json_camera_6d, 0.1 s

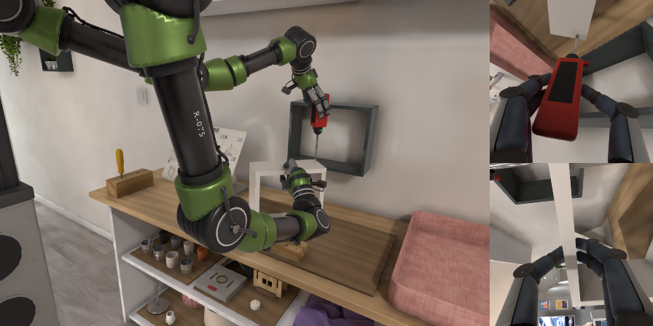R 132 24 978, -18 -30 94, -2 95 30, 8, tips 0 -14 145, 12 11 146, -12 12 146. L 242 -169 1001, 45 84 29, -20 -22 96, 35, tips 0 19 141, 12 -33 148, -12 -32 148. Base. Camera 1314, 1 -95 -30
{"right": {"position": [0.132, 0.024, 0.978], "rotation": [0.983, -0.041, 0.180, -0.015, 0.954, 0.300], "gripper": 0.008, "thumb": [0.000, -0.014, 0.145], "index": [0.012, 0.011, 0.146], "middle": [-0.012, 0.012, 0.146]}, "left": {"position": [0.242, -0.169, 1.001], "rotation": [-0.868, 0.491, -0.071, -0.200, -0.216, 0.956], "gripper": 0.035, "thumb": [0.000, 0.019, 0.141], "index": [0.012, -0.033, 0.148], "middle": [-0.012, -0.032, 0.148]}, "base": [0.000, 0.000, 0.000]}

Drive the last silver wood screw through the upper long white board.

{"right": {"position": [0.133, 0.024, 0.977], "rotation": [0.983, -0.040, 0.180, -0.016, 0.953, 0.302], "gripper": 0.000, "thumb": [0.000, 0.018, 0.127], "index": [0.012, -0.016, 0.130], "middle": [-0.012, -0.016, 0.131]}, "left": {"position": [0.242, -0.162, 1.003], "rotation": [-0.874, 0.481, -0.067, -0.195, -0.221, 0.955], "gripper": 0.020, "thumb": [0.000, -0.012, 0.122], "index": [0.012, 0.001, 0.137], "middle": [-0.012, 0.001, 0.137]}, "base": [0.000, 0.000, 0.000]}
